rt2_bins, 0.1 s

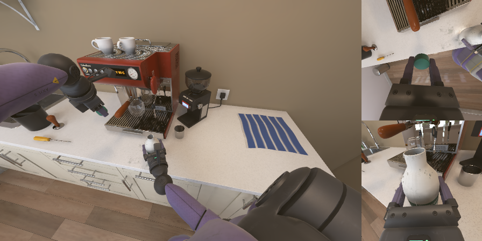R 434 -126 106, 98 -21 -4, -21 -98 0, 63. L 531 -5 290, 40 -14 -90, -88 -33 -34, 31. Camera 95 -48 543, 62 -42 -67, -56 -83 0

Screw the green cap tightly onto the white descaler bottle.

0 125 129 134 128 128 128 39 121 122 126 130 133 128 255
